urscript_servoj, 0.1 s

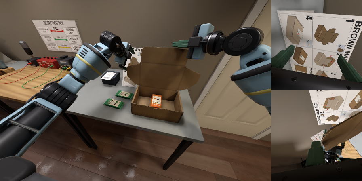R joints 109 24 -44 84 73 -49 101, 708 -48 348, 62 76 -20, -32 1 -95, 0. L joints 108 22 -42 71 -136 77 -73, 777 196 221, 72 -17 -67, 65 -17 74, 108. Torso joints 314. Base. Camera 226 21 446, 75 19 -63, 24 -97 0
servoj([1.9020, 0.4221, -0.7600, 1.4641, 1.2808, -0.8582, 1.7570]) # right
rq_move(255) # right
servoj([1.8888, 0.3854, -0.7355, 1.2412, -2.3821, 1.3418, -1.2795]) # left
rq_move(5) # left
set_torso([0.314])
set_base([0.000, 0.000, 0.0000])

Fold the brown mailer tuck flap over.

servoj([1.8383, 0.4681, -0.7523, 1.6017, 1.2041, -0.8105, 1.8046]) # right
set_base([0.000, 0.000, -0.0004])
